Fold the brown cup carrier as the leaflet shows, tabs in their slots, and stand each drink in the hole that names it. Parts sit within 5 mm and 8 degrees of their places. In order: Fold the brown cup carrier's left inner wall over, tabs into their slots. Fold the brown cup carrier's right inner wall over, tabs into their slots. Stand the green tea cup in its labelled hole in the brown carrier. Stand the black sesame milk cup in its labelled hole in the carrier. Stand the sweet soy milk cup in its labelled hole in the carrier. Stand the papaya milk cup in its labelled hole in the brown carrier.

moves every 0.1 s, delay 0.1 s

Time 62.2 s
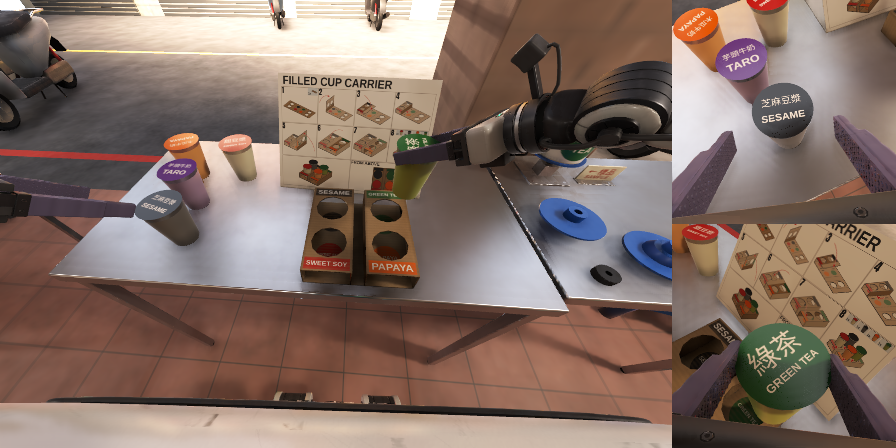C551 R539567350450559564579500562087e629518260 L402571322524576561593500463104e367546213

R485512493
hold
hold
hold
hold
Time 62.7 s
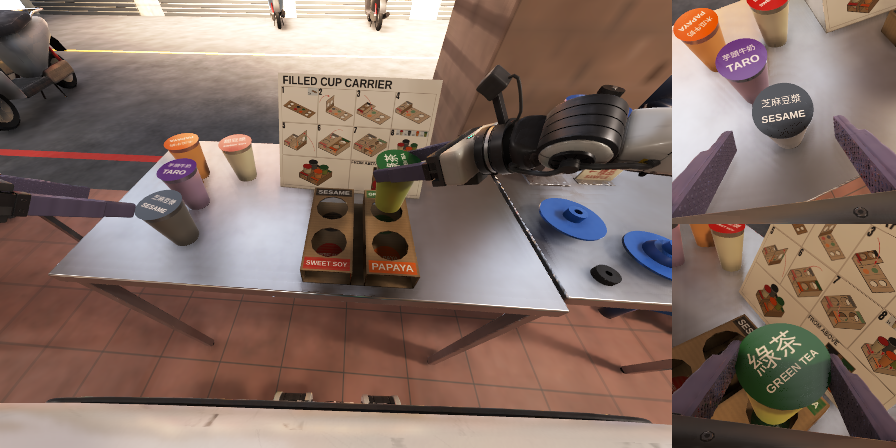C551 R533572348448559561576500565087e628519262 L402571322524576561593500463104e367546213

R501509499500500500490
R501520499
R500525499
R500525499
R500524499e498511505
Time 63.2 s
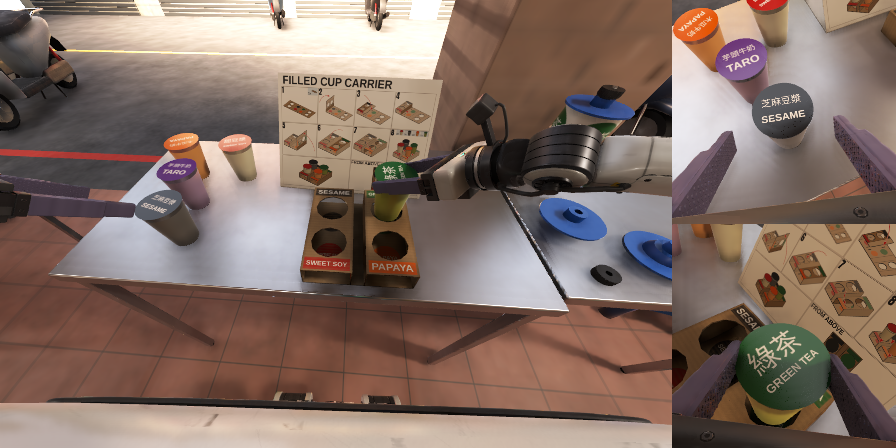C551 R533584348448559561576500565087e628525264 L402571322524576561593500463104e367546213

R500522499e500510503
R500517499e499509503
R500512499500500500514e501507501
R500506499e501503500
hold
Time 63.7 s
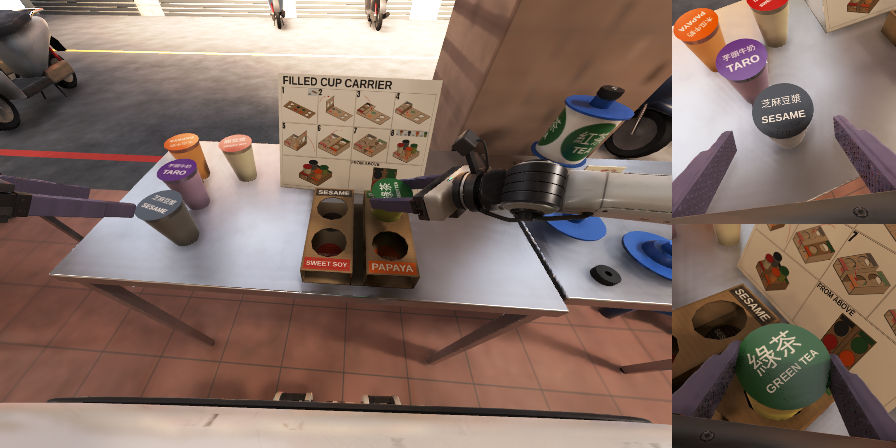C551 R533591348448559562576500565087e628529266 L402572322524576561593500463104e367546213

hold
hold
hold
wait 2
R506490492 L502507506
R514479485500501501500 L504514512
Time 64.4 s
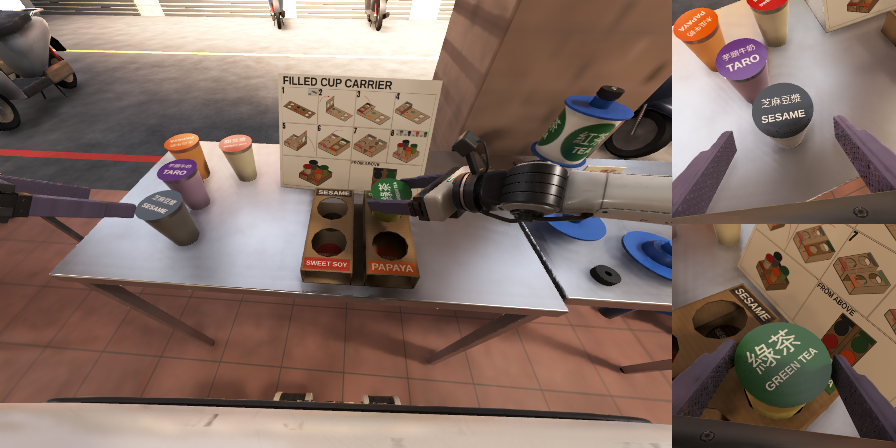C551 R534591347448559561576500565101e629529263 L402572322524576561593500463104e366545213

R520476482498503504500 L506517514
R526478483496507507500 L505517514
R539483486495514509500 L505517514
R552488490495519509500 L504515513
R559492493495520505500 L503508508
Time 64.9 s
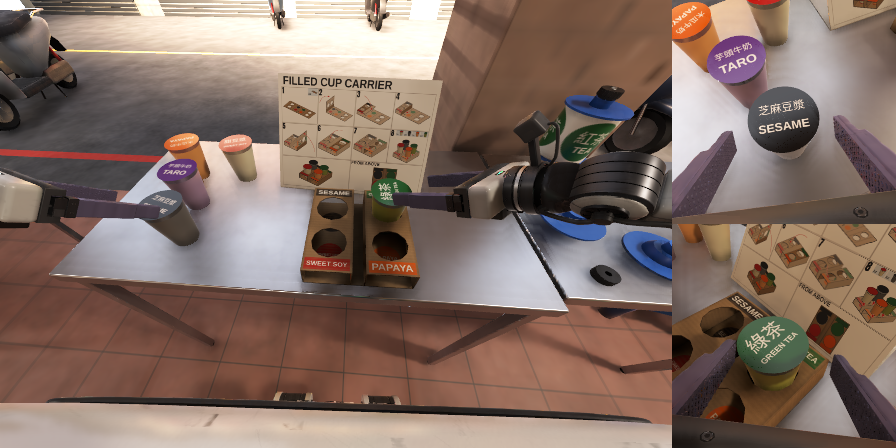C551 R553579338453557568587514548101e638531240 L405582331524576561593500463104e365542219

R560495495495519500500
R561497497495519497500 L500500500
R563497499495520494500
R564496500496520492500
R563494501497520491500
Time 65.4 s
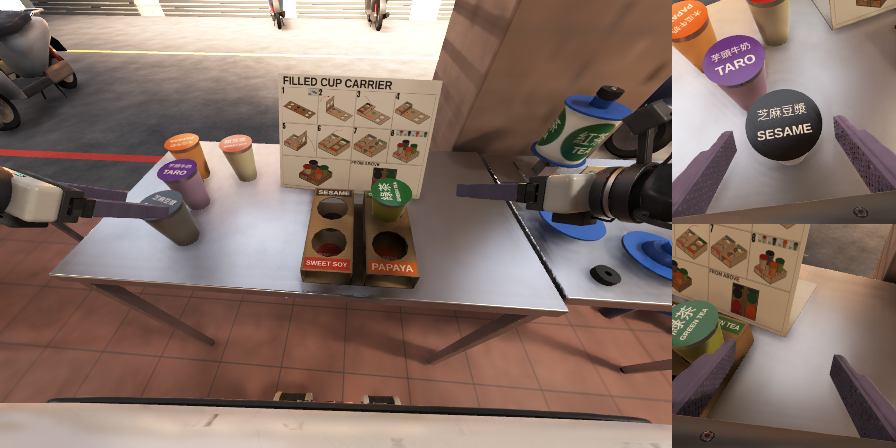C551 R588576336484564575599511512101e640537223 L406583332524576561593500463104e365542220

R561491502498521491500
R554490502498519492500
R533493502499512495500
hold
hold
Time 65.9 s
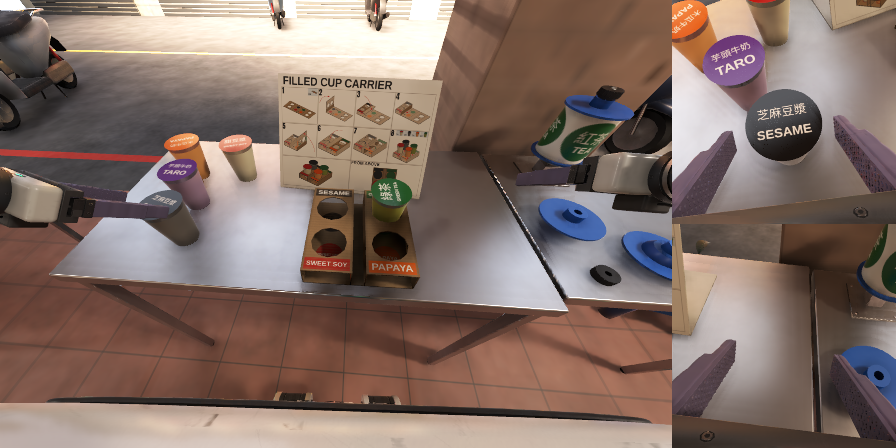C551 R610573336510567574599501485101e640537222 L406583332524576561593500463104e365542220

R499500500500500499500
hold
L501503502500500500496
L504514511
L507525519
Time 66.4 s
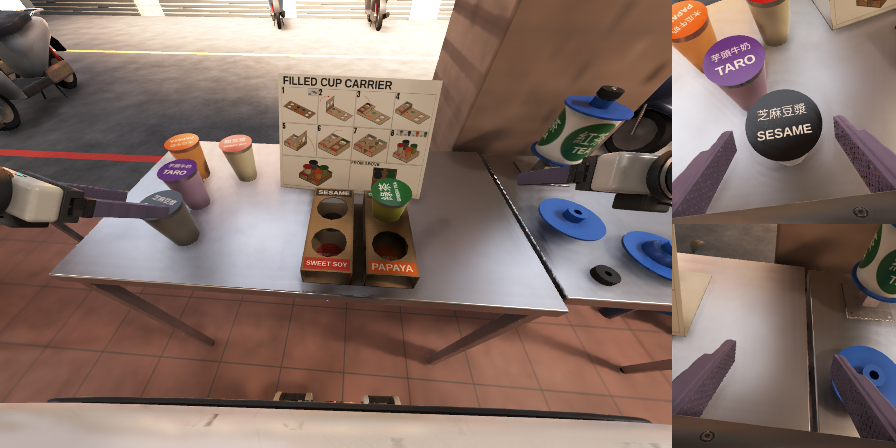C551 R609573336511567574599500485101e640537222 L406585334524576561593500463104e365541222

L506523518
L504515512500500500496
L502507506
hold
hold
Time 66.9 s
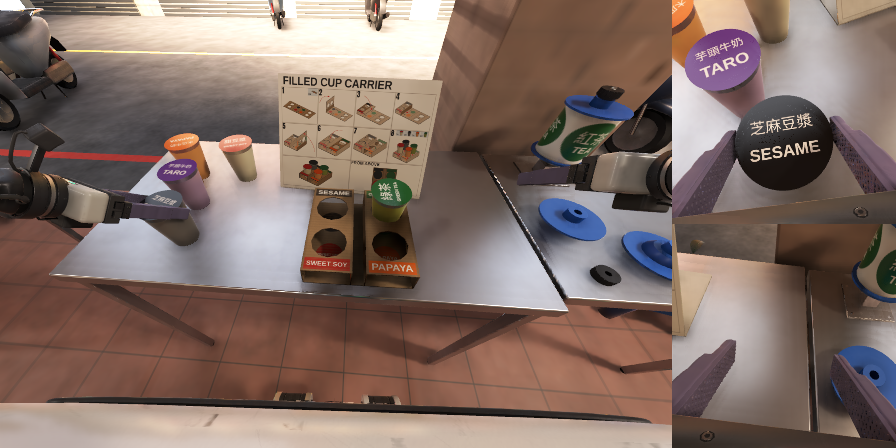C551 R609573336511567574599500485101e640537222 L408593339524576560593500463096e365538229

L500499500500500500496
hold
L500500500500500500496
hold
L500500500500500500496
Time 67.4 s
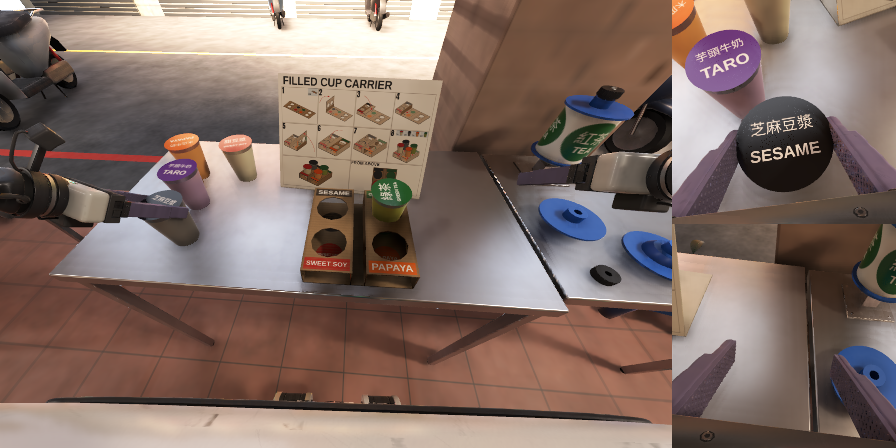C551 R609573336511567574599500485101e640537222 L408593339524576561593500463087e365538229

hold
L500500500500500500496
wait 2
L511484500500501500500
L524469501500502500500
L537465503501504500500
L545471502501505500500
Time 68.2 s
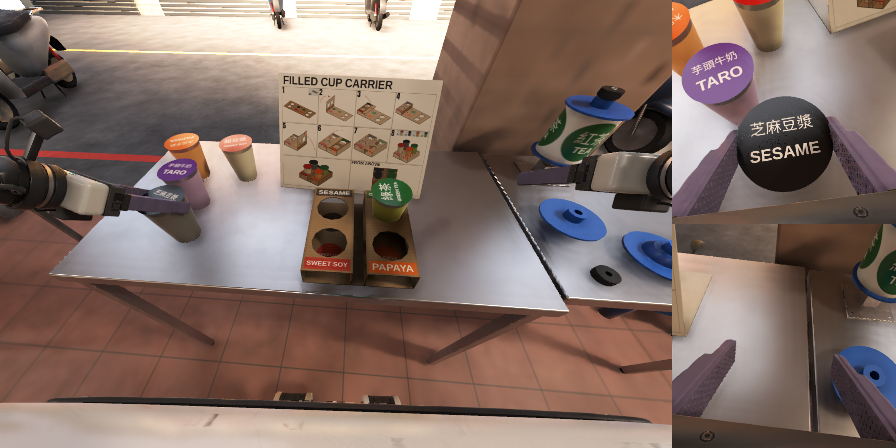C551 R609573336511567574599500485101e640537222 L418583340526576559592500460087e365536234

L549478503501505500500
L551484504501505500500
L552488504500506499500e510483537
L552489504500506499500e512481537
L552490505501506500500e516481539
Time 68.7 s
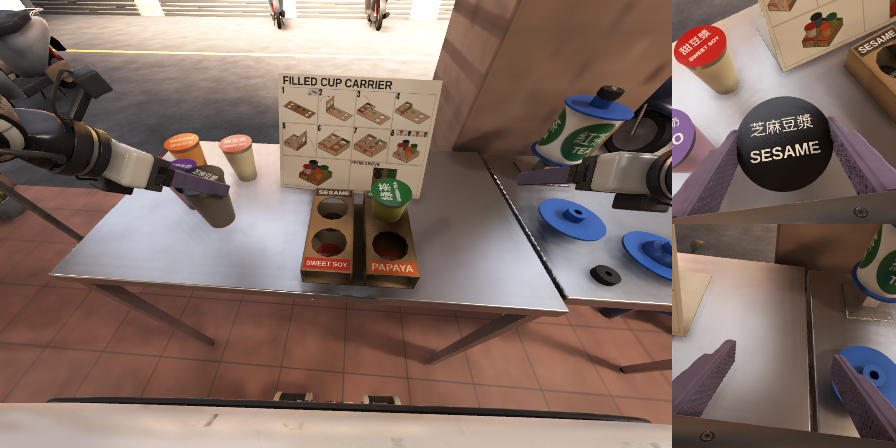C551 R609573336511567574599500485101e640537222 L443575341531576557588500452087e369528253

L552493505501506500500e520483540
L552493506500505499500e523485540
L552494506500505499500e527484539
L552496507501506500500
L552496508501506500500
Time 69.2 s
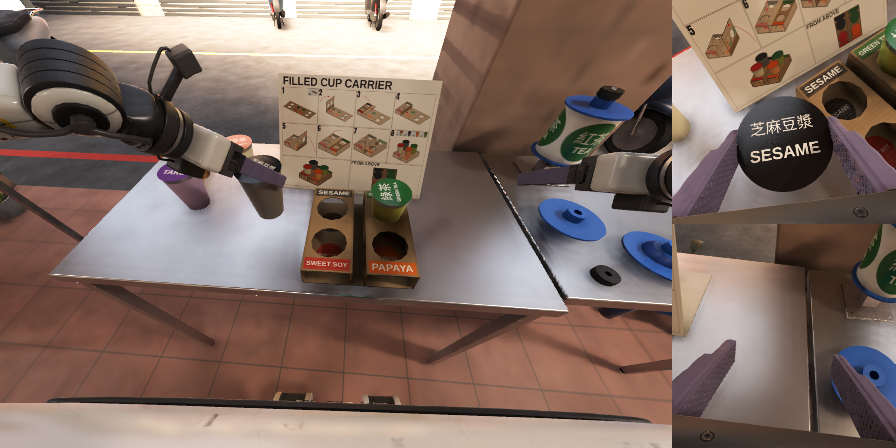C551 R609573336511567574599500485101e640537222 L476572345537576553582501442087e383519275

L552497508500506499500
L551498508500505499500e536491530
L545500508500505500500e534493525
L537501507501504500500e527498519
L520501504e515500510
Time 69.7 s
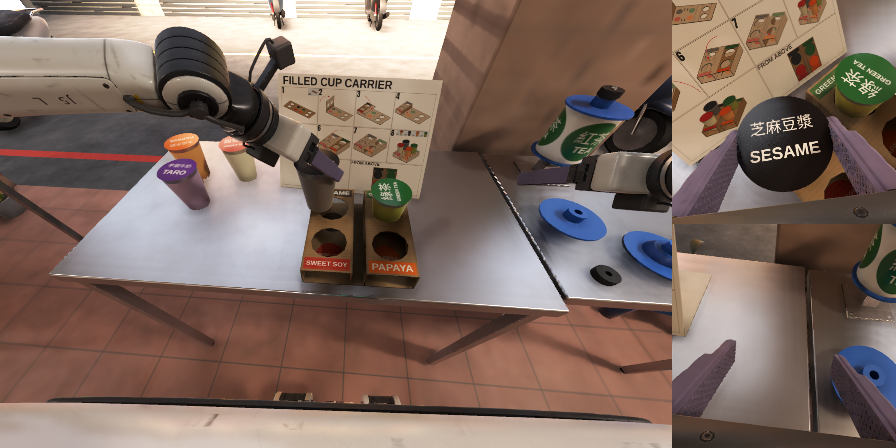C551 R609573336511567574599500485101e640537222 L500572349542576549576500435087e402515291

L505499501
hold
hold
hold
hold
hold
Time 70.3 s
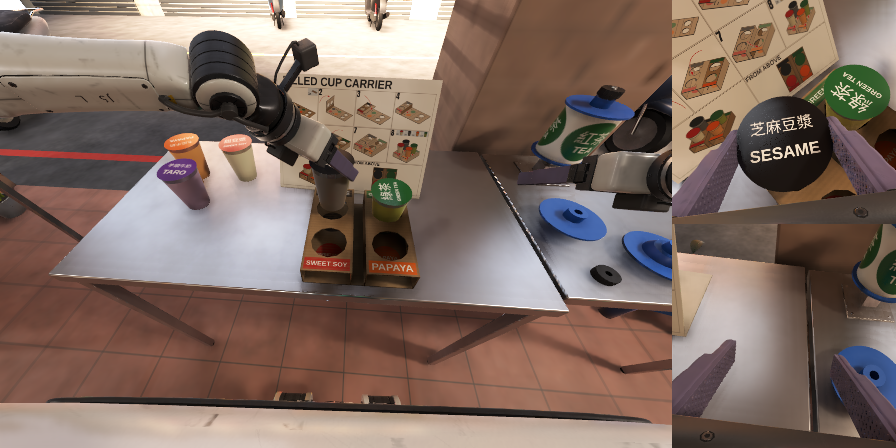C551 R609573336511567574599500485101e640537222 L503573350542576549576500435087e404515292

hold
L499498500
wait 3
L500509500500501500490
L501520500
L500526500
L500525499
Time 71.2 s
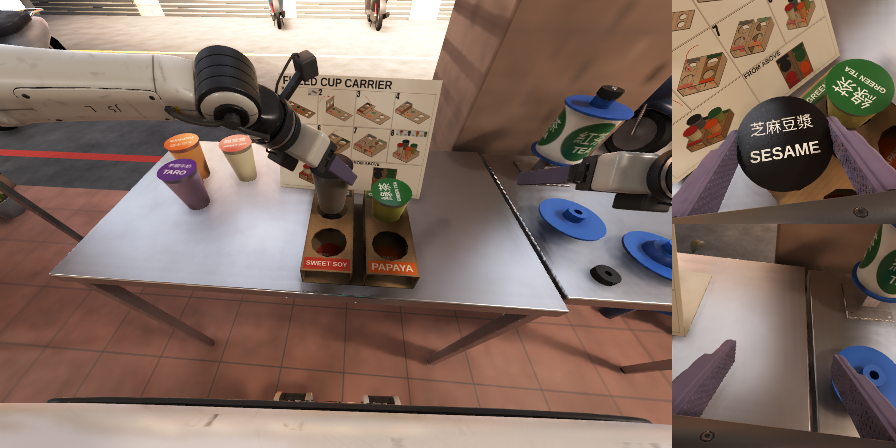C551 R609573336511567574599500485101e640537222 L503579350543576549575500434087e404519293

L500524499
L500522499e502509503
L500517499e501506502
L500512499500500500514e500504501
L500506499
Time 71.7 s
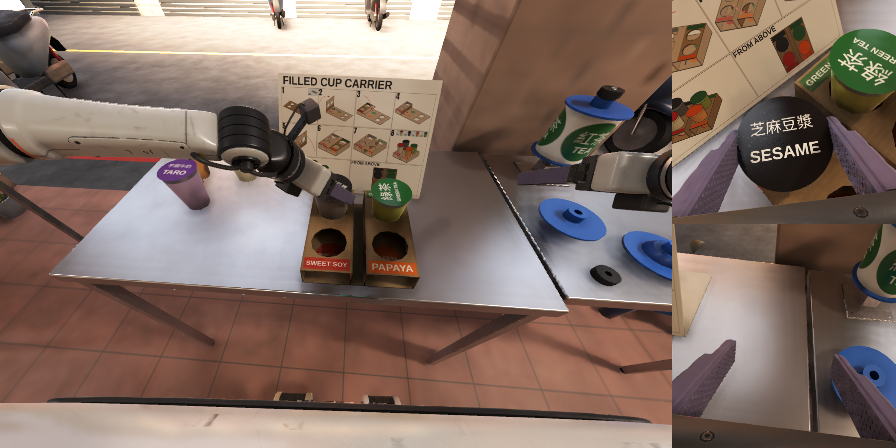C551 R609573336511567574599500485101e640537222 L503592350543576549575500434087e404524295

hold
hold
hold
hold
hold
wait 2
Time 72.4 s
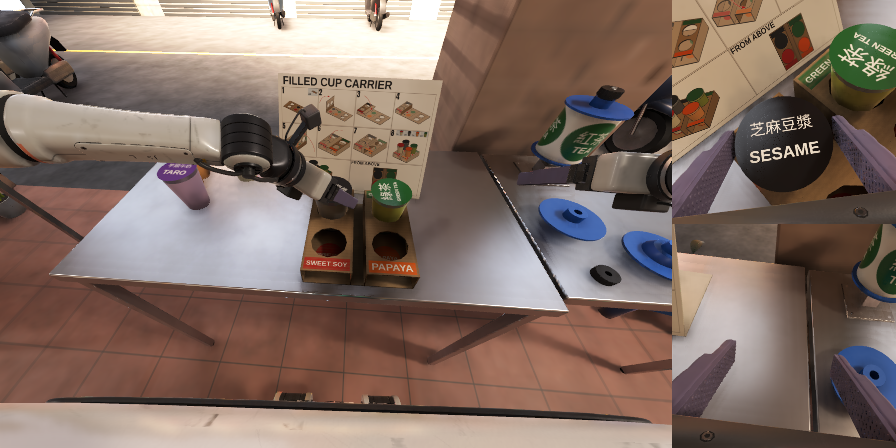C551 R609573336511567574599500485101e640537222 L503592350543576549575500434101e404524295

hold
hold
L500501500
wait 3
L495487494
L490475489500499499500
L486471492499497495500
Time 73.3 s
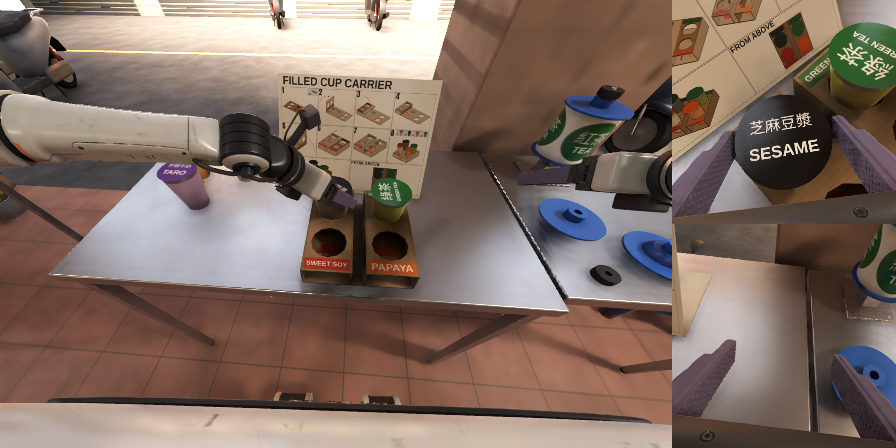C551 R609573336511567574599500485101e640537222 L502588348543576549575500434101e401522292

L483473500498494491503
L474476516498488486500
L464481530498483483500e471509477
L455487535498482485500e474508477
L451491534499483490500e479508480
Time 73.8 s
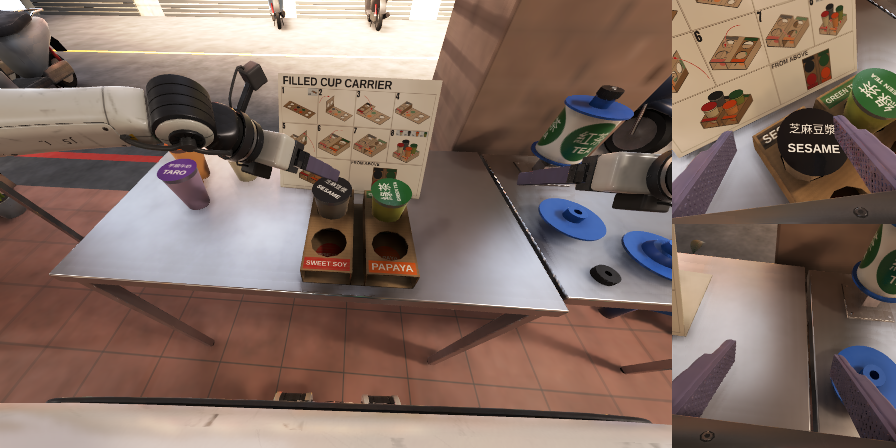C551 R609573336511567574599500485101e640537222 L484575357548566558586477455104e387524281

L448496532500484495500e485505484
L447500531499485499500
L447503530499486503500
L446505529498487506500
L445506528497487510500
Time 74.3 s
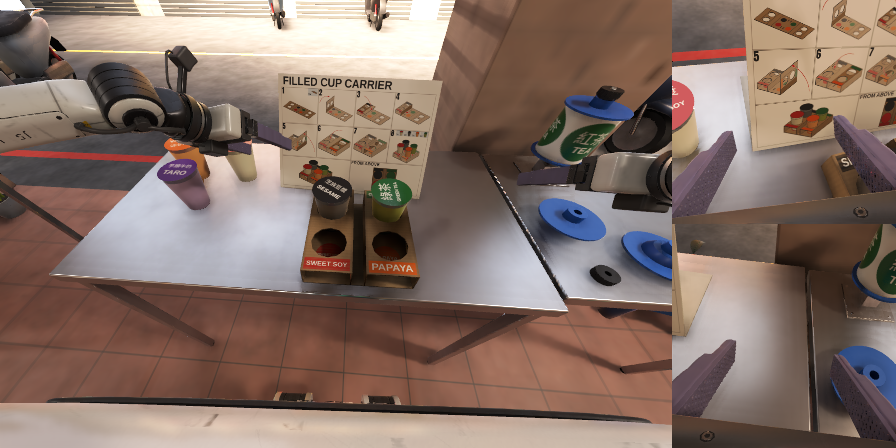C551 R609573336511567574599500485101e640537222 L455575375531567568595476481104e382527276

L445505527496488513500e507492507
L449504526496491516500e512489512
L457504524496493516500e515491515
L476513523498496510500e516499517
L493520521500498504500
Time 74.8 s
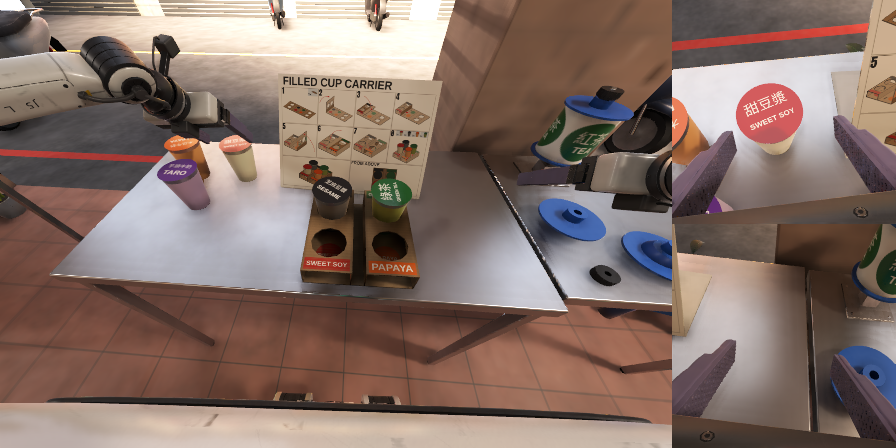C551 R609573336511567574599500485101e640537222 L431579389503575566600499496104e388523282

L500516513
hold
hold
hold
L501513512500500500496
